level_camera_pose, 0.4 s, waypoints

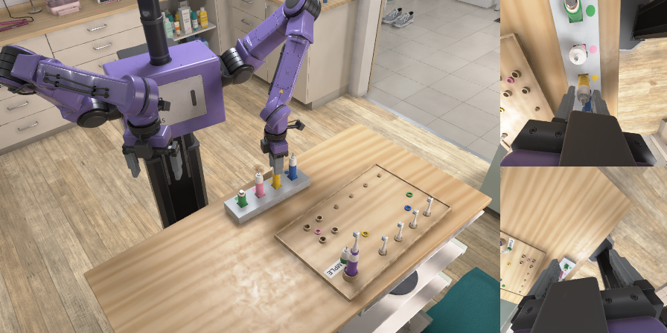R -254 639 734, 0 100 0, -99 0 13, 94. L 41 884 1018, 0 100 0, -30 0 95, 33. Base. Camera 1004, -3 65 76, 100 5 0
R436660433500600500401500513094 L510721504500600500470500595033 B500500500

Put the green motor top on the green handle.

R437660434 L517707493496600497453500588043
